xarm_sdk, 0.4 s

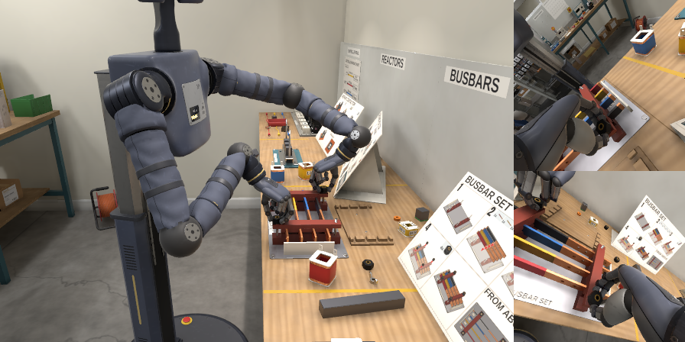R 365 -20 939, 0 -1 -100, 100 5 0, 19, tips 14 29 124, 24 64 126, 6 62 125, -10 43 56, -22 41 51. L 481 237 938, 0 -1 -100, 100 5 0, 20, tips 14 -29 124, 24 -65 125, 6 -63 125, -10 -43 56, -22 -42 51. Base. Camera 559 -986 1464, -24 90 -36, 97 25 -1
right.set_servo_cartesian([365.3, -19.6, 939.4, 180.0, 0.4, 92.8])
right.set_gripper_position(172)
right.move_thumb(14.4, 28.7, 123.9)
right.move_index(24.2, 64.2, 125.8)
right.move_middle(6.1, 62.0, 124.8)
right.move_ring(-10.2, 42.8, 56.2)
right.move_little(-21.7, 41.4, 51.0)
left.set_servo_cartesian([480.7, 237.3, 938.1, -179.8, 0.8, 92.9])
left.set_gripper_position(179)
left.move_thumb(14.3, -28.8, 124.1)
left.move_index(23.9, -64.9, 125.1)
left.move_middle(6.4, -63.1, 124.6)
left.move_ring(-9.9, -42.7, 56.0)
left.move_little(-21.7, -41.7, 50.8)
base.move(0.0, 0.0, 0.0)

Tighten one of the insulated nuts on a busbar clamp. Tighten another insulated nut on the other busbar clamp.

right.set_servo_cartesian([363.6, -16.7, 939.3, 179.9, 0.5, 94.8])
right.set_gripper_position(174)
right.move_thumb(14.3, 27.4, 124.0)
right.move_index(24.0, 65.2, 125.8)
right.move_middle(6.1, 63.0, 124.8)
right.move_ring(-10.5, 42.4, 55.7)
right.move_little(-21.2, 41.4, 51.0)
left.set_servo_cartesian([480.3, 241.8, 939.1, -180.2, 0.0, 94.9])
left.move_thumb(14.2, -27.6, 124.2)
left.move_index(23.9, -66.0, 125.1)
left.move_middle(6.4, -64.1, 124.6)
left.move_ring(-10.0, -43.0, 55.9)
left.move_little(-21.3, -41.7, 50.7)
base.move(0.2, 0.0, 0.0)
